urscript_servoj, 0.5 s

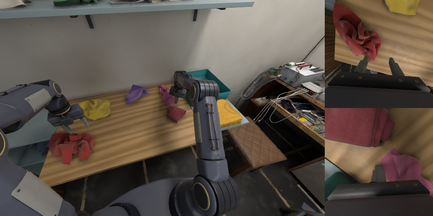R joints 2 58 -15 51 -6 68 28, 643 -303 794, 3 3 -100, 59 81 4, 0. L joints -34 25 -46 90 -2 69 6, 467 276 940, 0 0 -100, 25 -97 0, 60. Torso joints 409. Base. Camera 49 -22 1422, 65 -19 -73, -28 -96 0
servoj([0.0337, 1.0038, -0.2608, 0.8820, -0.0988, 1.1901, 0.4897]) # right
rq_move(255) # right
servoj([-0.5907, 0.4284, -0.8098, 1.5705, -0.0415, 1.2070, 0.0986]) # left
rq_move(115) # left
set_torso([0.409])
set_base([0.000, 0.000, 0.0000])

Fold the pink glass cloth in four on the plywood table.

servoj([0.0034, 1.0211, -0.2792, 0.8228, -0.1199, 1.2657, 0.5117]) # right
rq_move(216) # right
servoj([-0.5918, 0.4271, -0.8102, 1.5715, -0.0422, 1.2070, 0.0990]) # left
